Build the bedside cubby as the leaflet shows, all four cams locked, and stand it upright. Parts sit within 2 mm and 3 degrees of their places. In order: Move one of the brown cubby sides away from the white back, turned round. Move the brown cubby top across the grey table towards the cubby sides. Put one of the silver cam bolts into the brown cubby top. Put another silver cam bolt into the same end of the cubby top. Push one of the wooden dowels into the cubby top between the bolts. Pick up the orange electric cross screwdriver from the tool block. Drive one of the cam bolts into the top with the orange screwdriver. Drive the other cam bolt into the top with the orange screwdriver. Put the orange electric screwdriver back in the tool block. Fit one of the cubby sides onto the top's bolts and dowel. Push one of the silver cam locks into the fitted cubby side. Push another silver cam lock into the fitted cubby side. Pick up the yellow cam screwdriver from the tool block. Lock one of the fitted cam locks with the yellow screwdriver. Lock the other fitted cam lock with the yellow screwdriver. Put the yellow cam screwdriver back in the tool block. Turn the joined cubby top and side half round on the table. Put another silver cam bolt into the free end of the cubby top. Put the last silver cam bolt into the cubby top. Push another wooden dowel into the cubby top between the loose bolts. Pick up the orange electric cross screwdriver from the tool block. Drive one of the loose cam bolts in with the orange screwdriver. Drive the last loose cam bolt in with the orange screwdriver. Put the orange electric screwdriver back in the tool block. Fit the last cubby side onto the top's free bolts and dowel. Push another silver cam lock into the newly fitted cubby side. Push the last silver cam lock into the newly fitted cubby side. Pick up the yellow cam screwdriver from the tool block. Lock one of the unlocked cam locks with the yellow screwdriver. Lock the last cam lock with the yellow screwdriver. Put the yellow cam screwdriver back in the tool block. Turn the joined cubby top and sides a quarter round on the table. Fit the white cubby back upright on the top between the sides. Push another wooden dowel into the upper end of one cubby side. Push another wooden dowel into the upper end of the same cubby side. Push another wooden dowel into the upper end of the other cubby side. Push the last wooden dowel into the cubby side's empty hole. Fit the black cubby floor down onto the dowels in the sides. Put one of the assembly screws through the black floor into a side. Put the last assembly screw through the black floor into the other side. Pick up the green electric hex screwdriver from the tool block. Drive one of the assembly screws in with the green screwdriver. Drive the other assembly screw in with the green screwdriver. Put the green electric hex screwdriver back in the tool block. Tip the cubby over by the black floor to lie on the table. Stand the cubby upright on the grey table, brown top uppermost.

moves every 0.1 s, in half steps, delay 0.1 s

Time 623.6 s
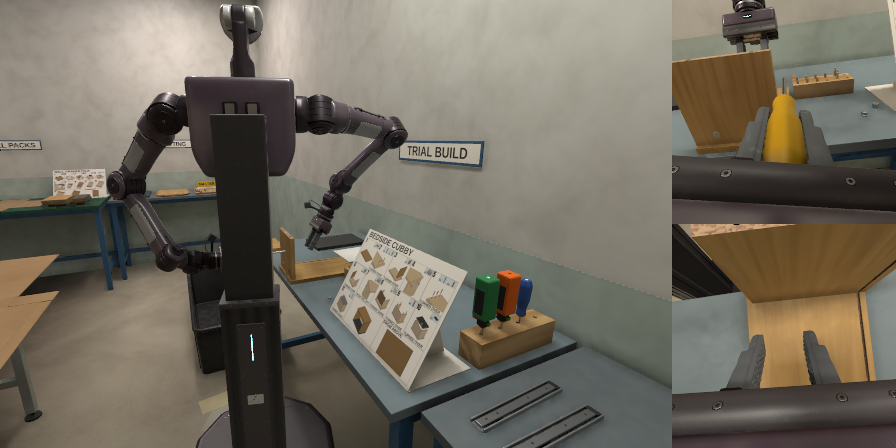C513 R471601586455588483465501594036e550490571 L429596548592504540538521410027e326532535

R519418548504508482500 L513470487
R519418550504508482500
R519416550504508484500e502470502
R519418550504506484500e497472510
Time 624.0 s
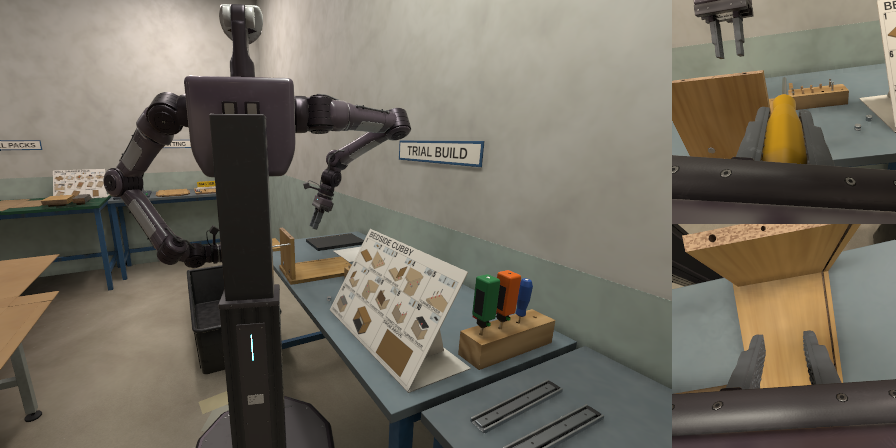C513 R476583597466593488470502596036e553483568 L431591546592503540538521410027e324529535

R521418550506506483500e496474516
R519418548504508482500
R519416548504508482500
R519416548504508482500
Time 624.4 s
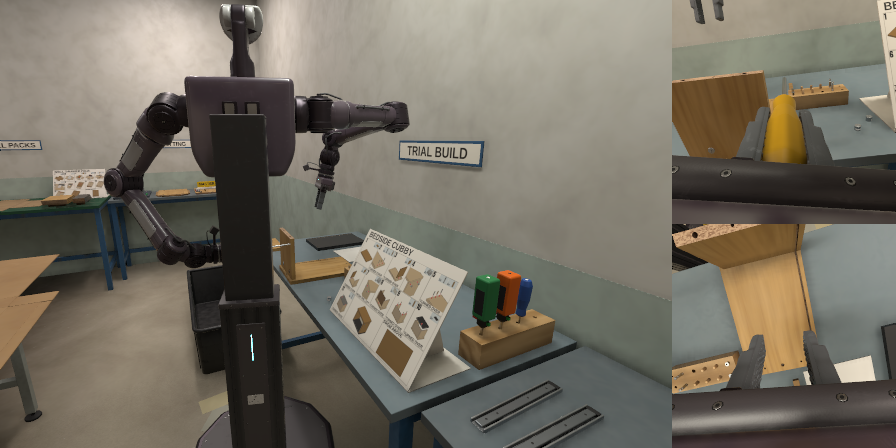C513 R481564609478597493476502597036e552477569 L431591546592503540538521410027e324530535

R519416548504506482500e481462530
R519418548504506482500e477446532
R519416550506508483500e471434529
R519418548506508483500e467426525
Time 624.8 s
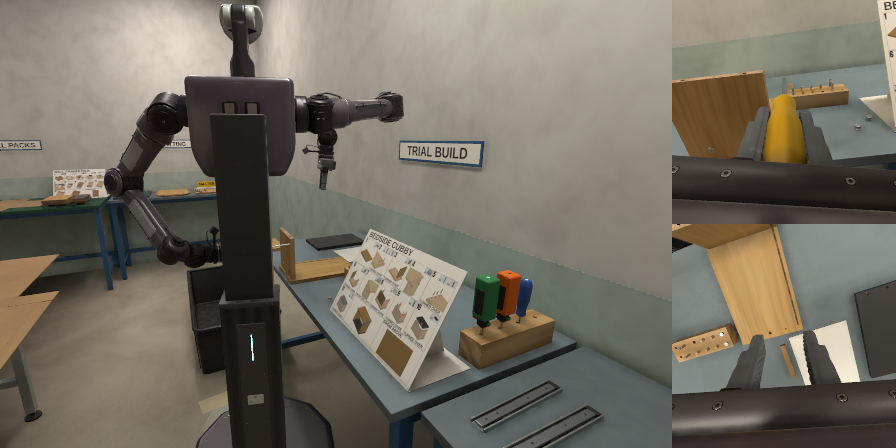C513 R485546620490599497482501598036e548468575 L431591546592503540538521410027e324529535

R516434538503506486500e468436519
R511452525503504490500e472452513
R507476511501502494500e483474508
R502492502500500498500
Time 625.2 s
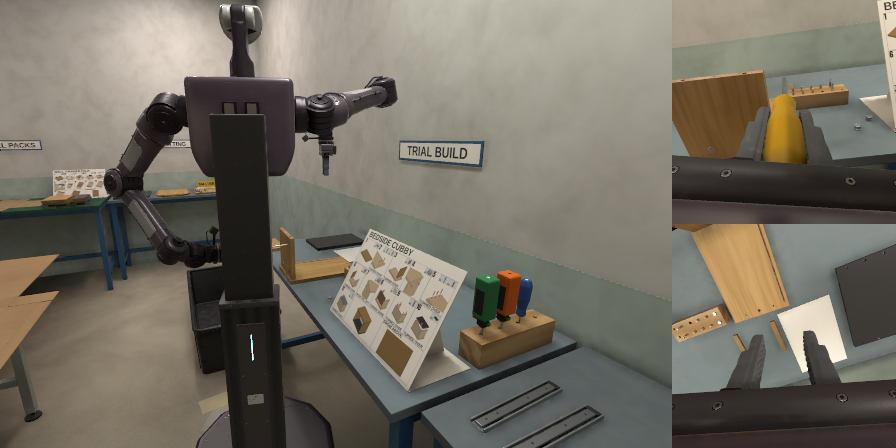C513 R489533628499600500486500599036e542455578 L431591546592503540538521410027e324530535

R500498498
hold
L498494498
R500500498 L498470498
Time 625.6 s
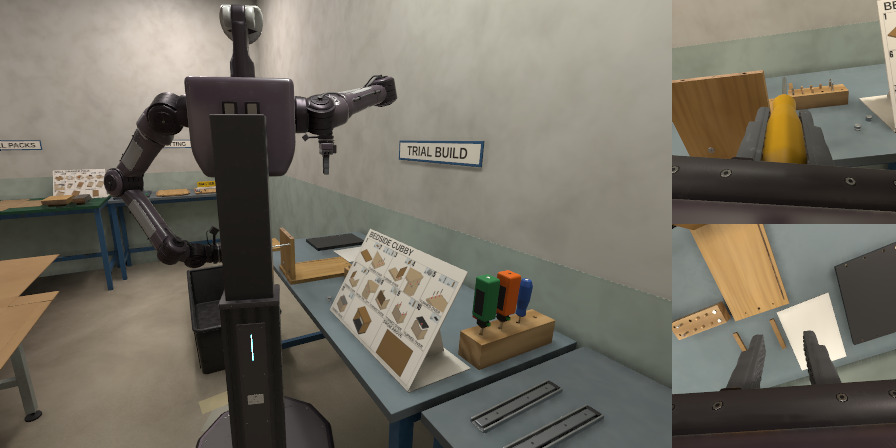C513 R489533628500600500486500599036e542454578 L431591546592503540538521410027e323529535

R500502500e496492502 L500444498e466466494
L500432498e461458492
L498436498e467460492
L500460498e479476494
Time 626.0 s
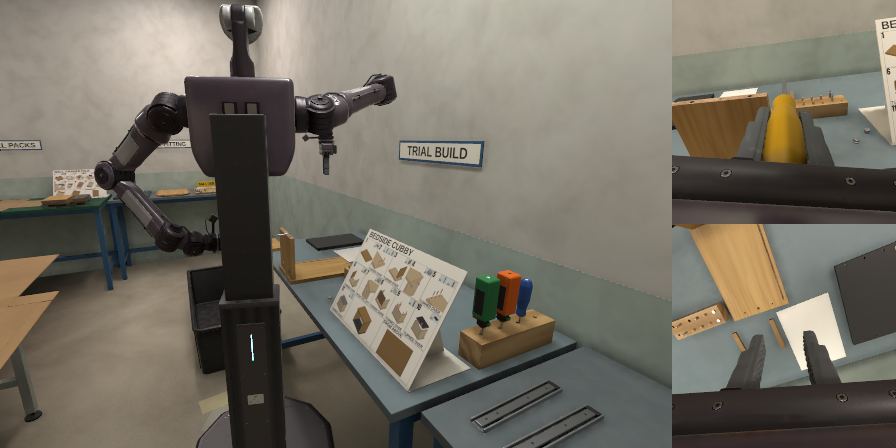C513 R489533629500600500486500599036e541453578 L431579546592504540538521410027e318523534

hold
hold
R500498498
hold
hold
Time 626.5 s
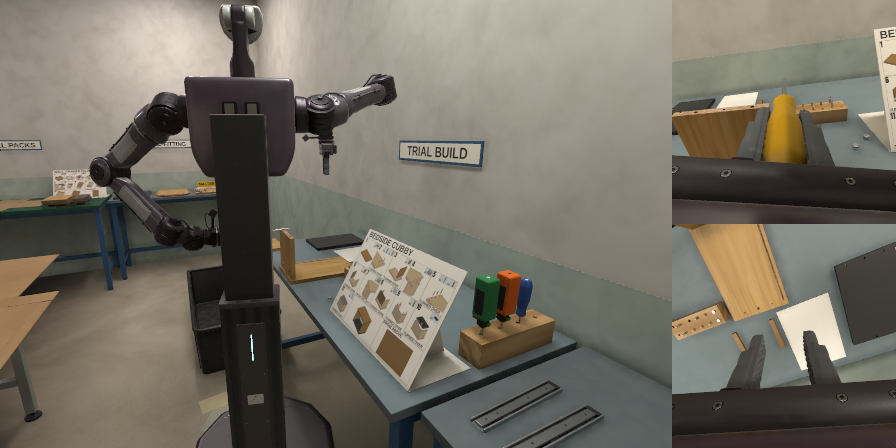C513 R489533629500600500486500599036e541453578 L431576546592503540538521410027e315521533

hold
L498500496
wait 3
B500500497
B499499490
B497498480
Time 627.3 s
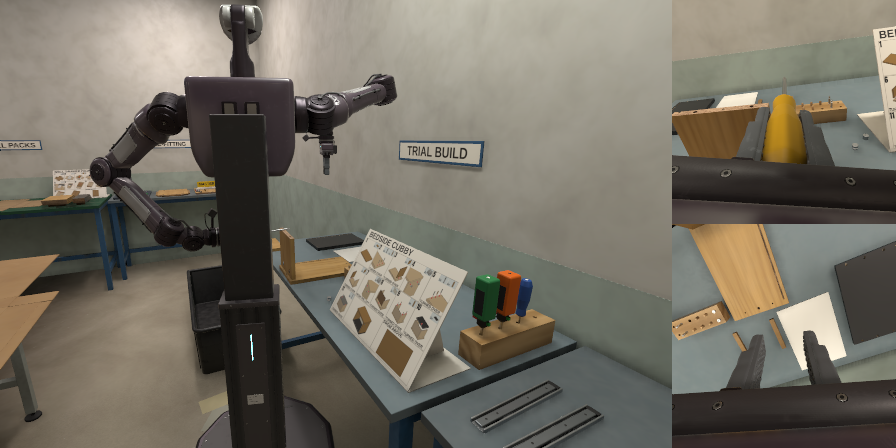C513 R490533628500600500487500599036e542453578 L431576545592503539538521410027e315521534

B495498469
B493497459
B492496450
B491495443
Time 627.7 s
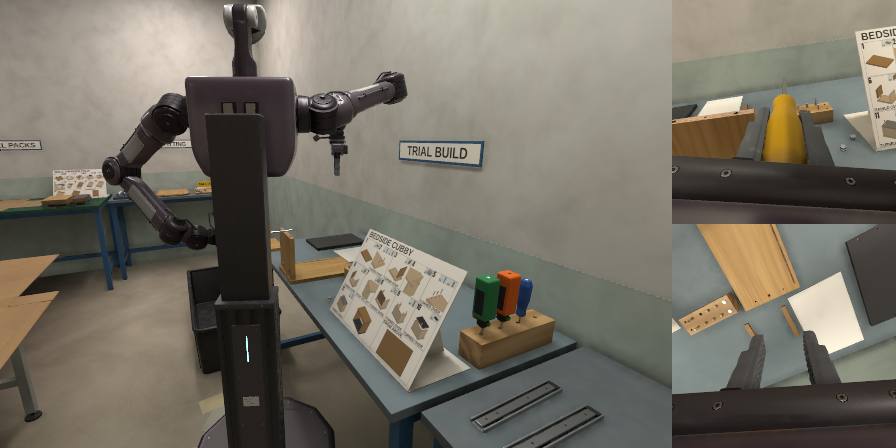C513 R503533619500600500497500600036e549453566 L436576543596503529528521406027e319521542

B490495436
B490495430
B489495426
B488495424
